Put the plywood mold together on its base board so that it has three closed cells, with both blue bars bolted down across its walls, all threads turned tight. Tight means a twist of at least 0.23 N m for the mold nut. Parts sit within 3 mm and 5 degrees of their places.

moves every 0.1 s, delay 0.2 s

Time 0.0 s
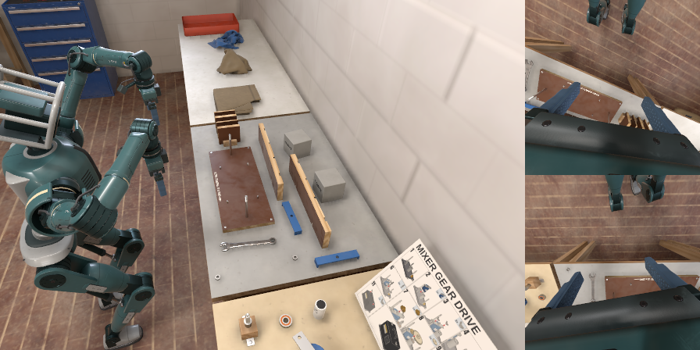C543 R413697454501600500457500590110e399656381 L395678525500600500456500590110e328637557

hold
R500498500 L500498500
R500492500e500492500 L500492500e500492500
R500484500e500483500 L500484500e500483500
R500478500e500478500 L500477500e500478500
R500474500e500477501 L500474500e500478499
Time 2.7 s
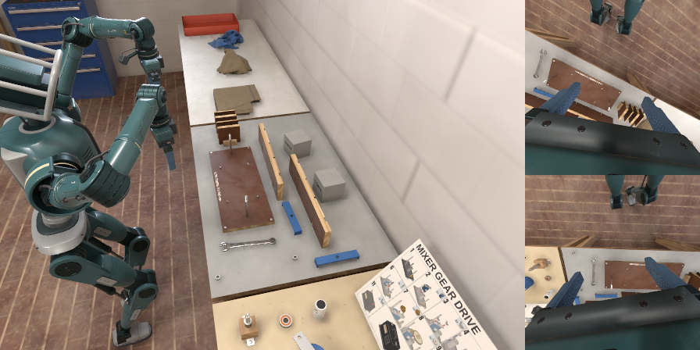C543 R429671457501600500451500587110e419630384 L406652528500600500450501587110e337611555

B543467534
B544466534
B543466534
B542467534
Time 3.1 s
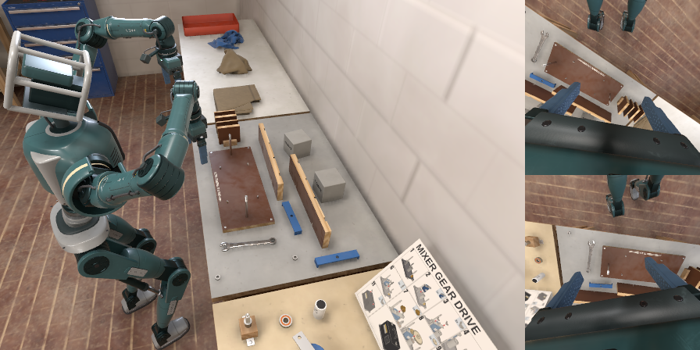C543 R452671465500600500443500582110e450630391 L422653533500600500442501581110e351611552

B539470531
B534473527
B529476524
B523481519
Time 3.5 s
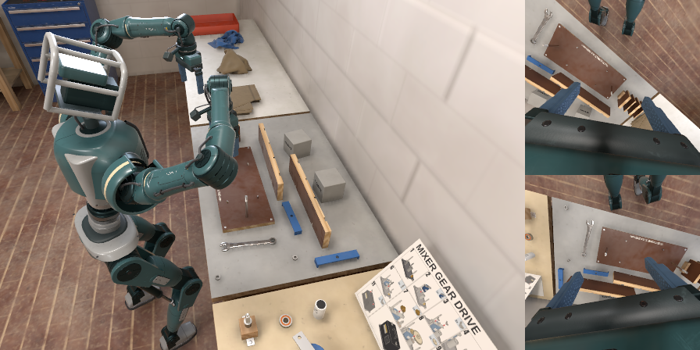C543 R473671474500600500435500576110e478630400 L437653539500600500434500575110e364611552

B517487513
B510493507
hold
hold
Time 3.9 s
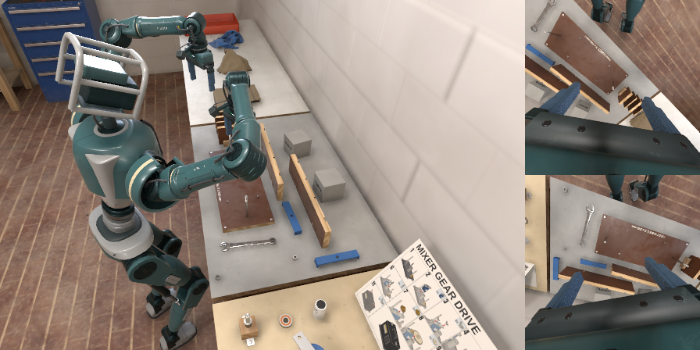C543 R482671479500600500432500573110e490630405 L443653542500600500431500572110e370611552

hold
hold
hold
R506504501500505500460 L497502503500494500460
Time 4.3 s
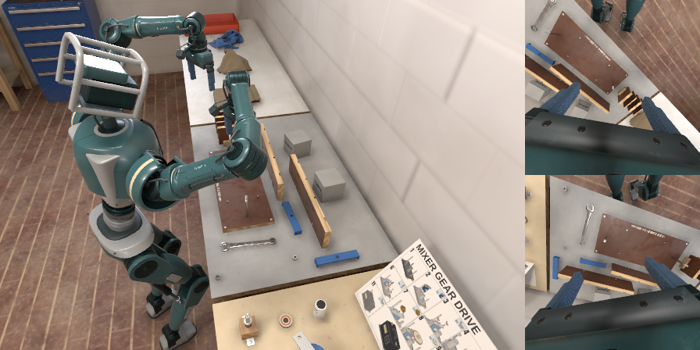C543 R482671479500600501432500573110e490630405 L443652542500600500431500572110e369611552

R512510502500512500460 L492505507500487500460
R523519504500523500460 L486510513500476500460
R534527506500532500460e505507502 L480514518500465500460
R542533507500540500465e506508505 L476516521500459500460e474503511
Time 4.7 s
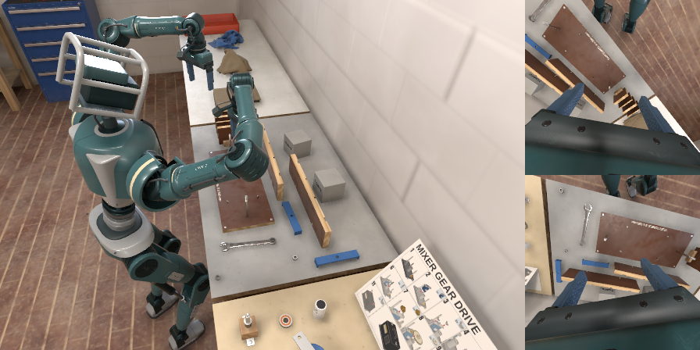C543 R487676480500600500447500584087e491632405 L439655545500600500418500557089e366611553

R546537508500544500500 L475517522500457500462e474510519
R549538508500546500500e512517511 L476518523500457500500e475515522
R549538508500545500500e514520513 L476518523500457500500e475514518
R549539508500546499500e514523515 L475517522500456500500e475516517
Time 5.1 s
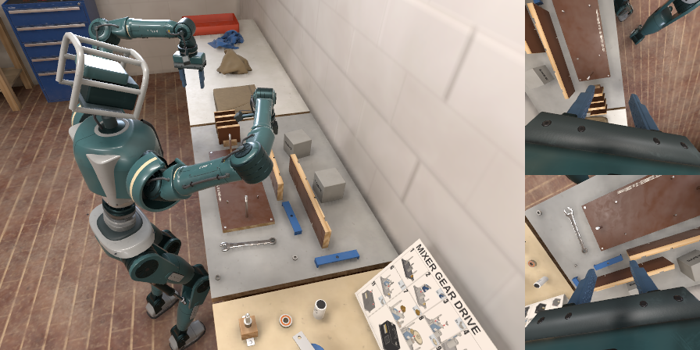C543 R506691483500600500506500600052e495637409 L429662554501600500400501499053e354614560

R548539508500546499500 L475516522500456500500e475519518
R547541508500545499500e512523520 L475517522500457500500e476519516
R547543508500544499500e512525523 L476517522500457500500e476518514
R543547507500541500500 L476517522500457500500e476521513
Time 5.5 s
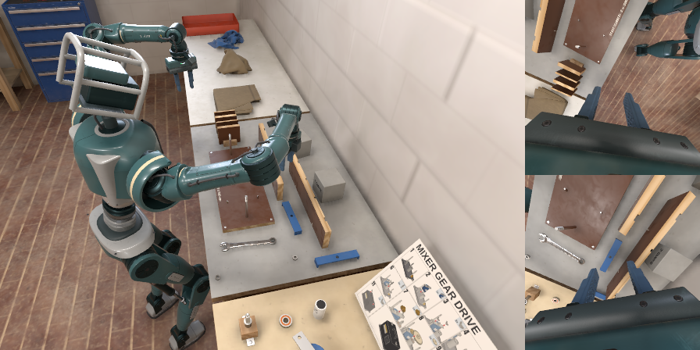C543 R527708487500600500568500573052e500646417 L418670563501600500422500438042e343622567

R538548506500536500500 L475517522500457500500e476520510
R527545505500526499500 L475517522500457500500e476522510
R516539504500516499500 L475517522500456500500e477521508
R508531502500507499500 L475518522500456500500e477524507
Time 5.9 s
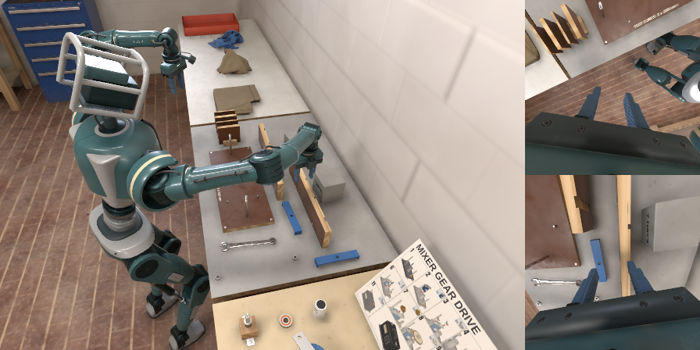C543 R543728489499600500596501529052e503656427 L407678573501600500475500403042e332631572

R503522501501502499500 L476517522500457500500e478523505
R500511501 L475517522500457500500e478522503
R500504500 L475517522500456500500e479525503
R500501500500500500500 L475517522500457500500
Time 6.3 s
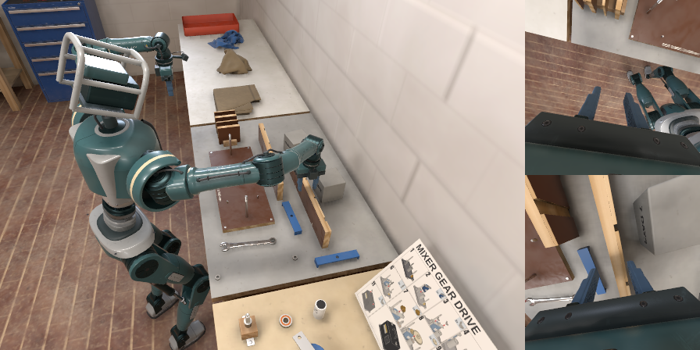C543 R545738489500600500597500523052e504661430 L396685582500600500539500408042e322641574

L475517523500457500500
L477516522500458500500e483524500
L478516520500461500500
L483512515500471500500
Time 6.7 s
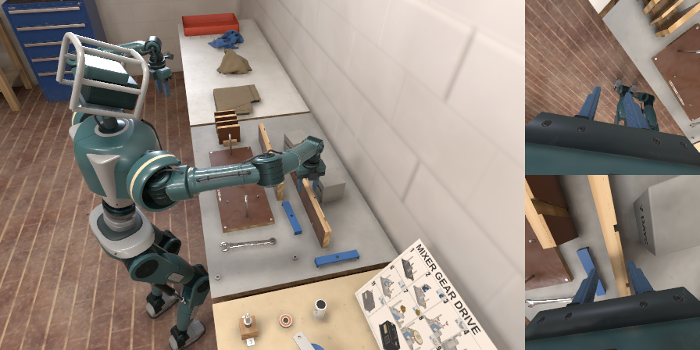C543 R545738489500600500597500523052e504661430 L386693591501600500586499449042e314652575

L490507509501482500500
L496503504501492501500
L499501501500497501500
hold
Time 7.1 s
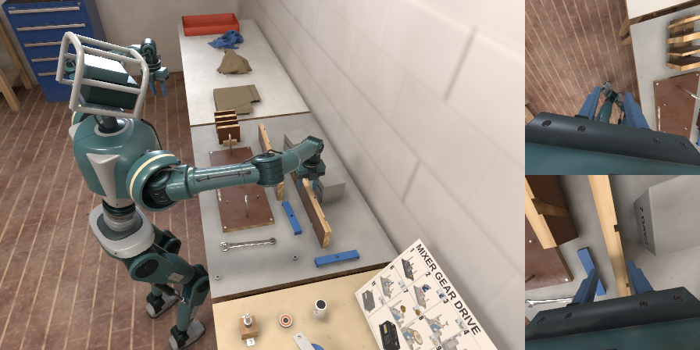C543 R545738489500600500597500523052e504661430 L380697596500600500598500478042e310656574

hold
R500493500
R500485500
R501478501
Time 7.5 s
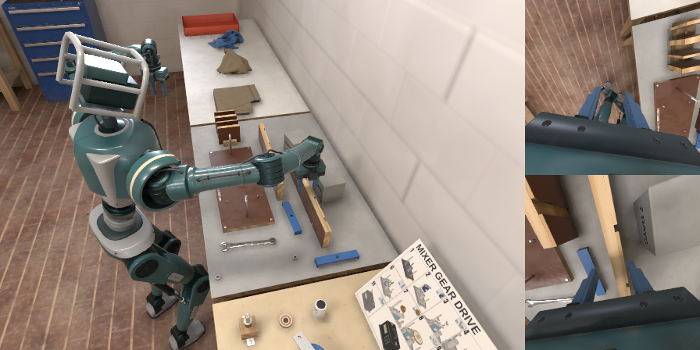C543 R545737489500600500597500523052e504661430 L380697596500600500598500479042e310656574

R502476503
R504483505
R505494506500500499500
R504508505
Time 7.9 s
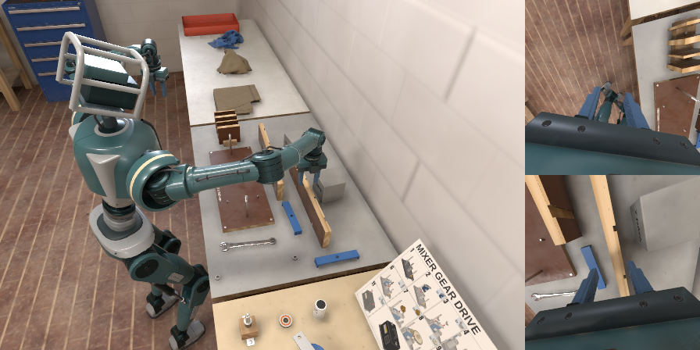C543 R546728491500600500597500523052e503658430 L380696596500600500598500478042e311656574

R503518504
R501526502
R501531501
R500533500
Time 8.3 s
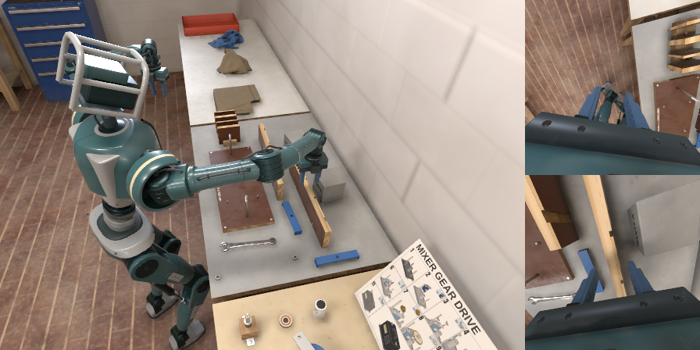C543 R548735492501600500597499523052e504661433 L380696596500600500598500478042e311656574

R500531500
R500525500
R500518500
R500510500
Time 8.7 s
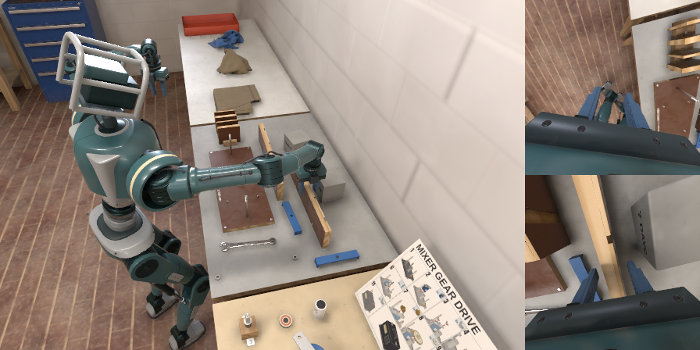C543 R548748492501600500597499523052e504668436 L380696596500600500598500478042e311656574

hold
hold
R500500500500501500460
R500500500500501500460
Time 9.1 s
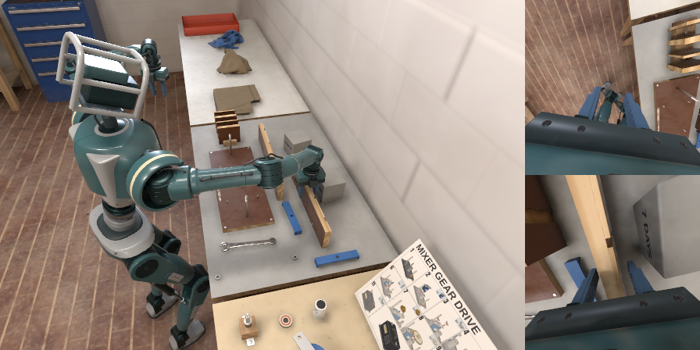C543 R548750492501600500597499523052e504669436 L380696596500600500598500478042e311656574

R500500500500500500460
R500500500500499500460
hold
hold
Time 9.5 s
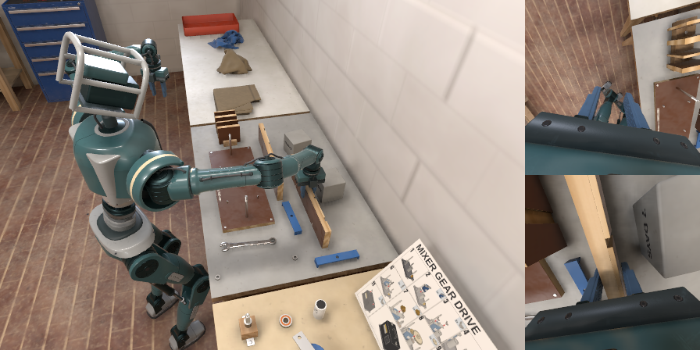C543 R548750492501600500597499523024e504669436 L380696596500600500598500478042e311656574

hold
hold
R500491500
R499481500
R498461502
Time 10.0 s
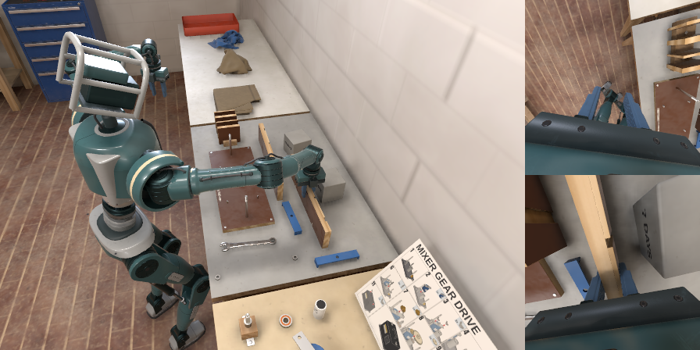C543 R548750492501600500597499523024e504669436 L381697596500600500598500478042e310656574

R494447502e498470491
R490444504
R487453504 L499500500
R486466504
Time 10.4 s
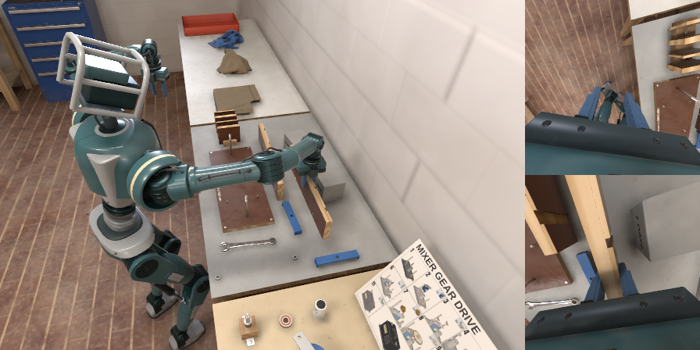C543 R545731493501600500597499523024e503658432 L381697596500600500598500478042e311656574

R486474504
R482475505500500500500
R476471507
R467470510
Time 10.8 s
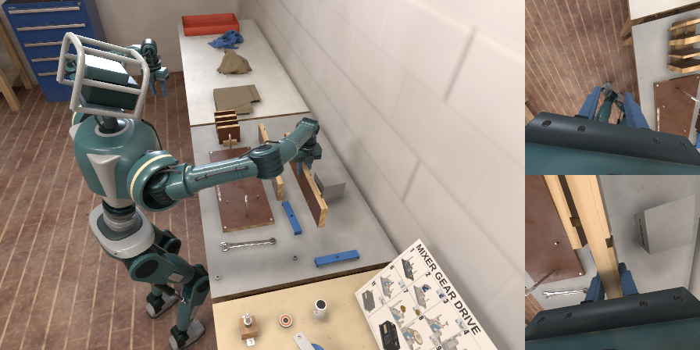C543 R539719495501600500597499522024e502652429 L381696596500600500598500478042e311656574

R460472512
R451476514e493480499
R444480515e492479503
R441484516
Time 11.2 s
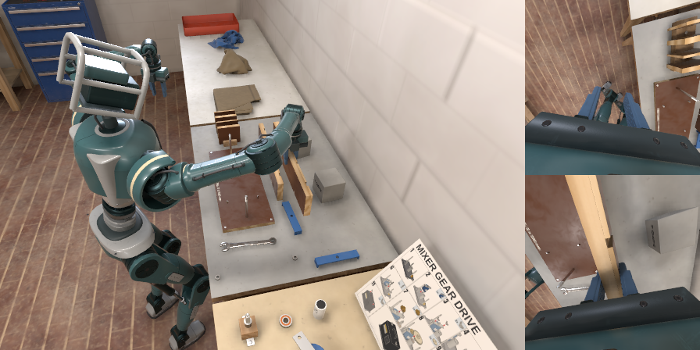C543 R522708500501600500598499522024e500644428 L381697596500600500598500478042e311656574

R439488517
R439493517500499500500
R439497517
R442502516e490488525
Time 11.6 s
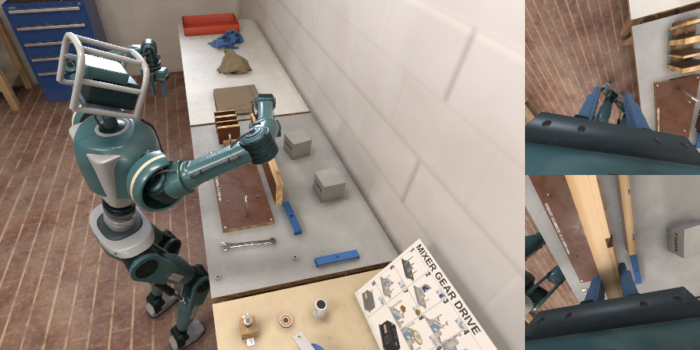C543 R496704507502600500598498522024e497638432 L381697596500600500598500478042e311656574

R446508515e489490528
R454514513e491495527
R464517510e493500524
R473519507e495503521
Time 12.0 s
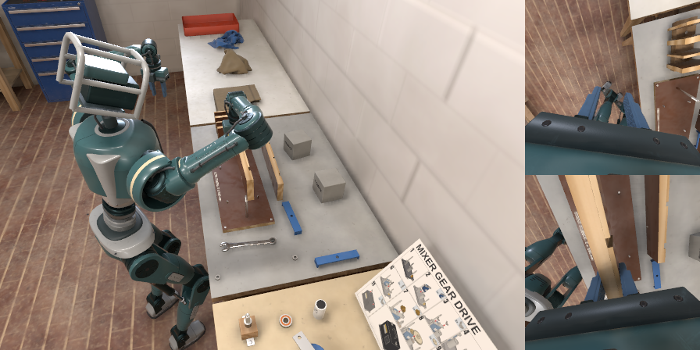C543 R473708513502600500597498522024e492634443 L380697596500600500598500478042e311656574

R479521506e496506519
R482527505e497509520
R483534504e497512522
R487542503e499517522
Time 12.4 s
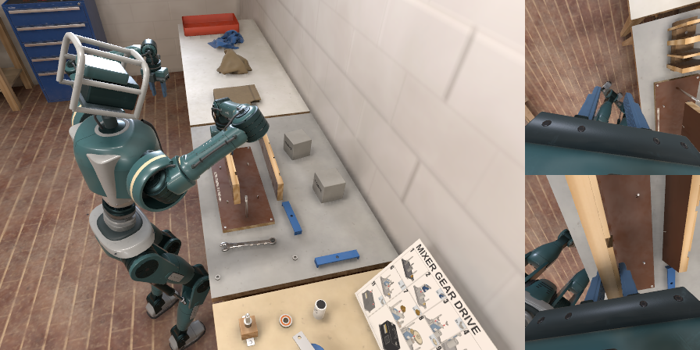C543 R463719516501600500597498522024e491636452 L380697596500600500598500478042e311656574

R491546502e499521522
R495536500e500518516
R498521500e500511509
R500508500e500505504
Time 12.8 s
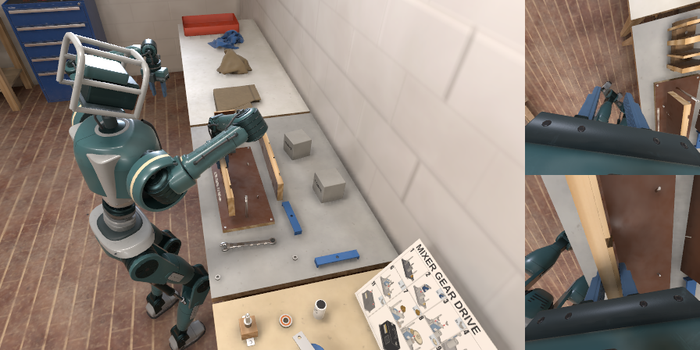C543 R459738517501600500597498523024e490644461 L381697596500600500598500478042e311656574

R500501499e499500501
R500498500
hold
hold
